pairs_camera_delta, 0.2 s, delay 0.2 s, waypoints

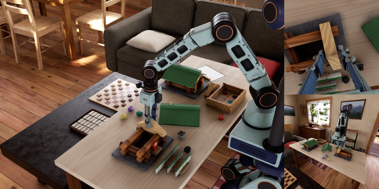R 43 127 1590, 2 83 55, 55 -47 69, 37. Base. Camera 1093, -3 -84 -55

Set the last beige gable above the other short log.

position x=+6 y=-30 z=-13 rotation rx=+0.5 ry=-0.2 rz=+0.1 grip=+4 | base forward=+0 left=+0 turn_left=+0.0
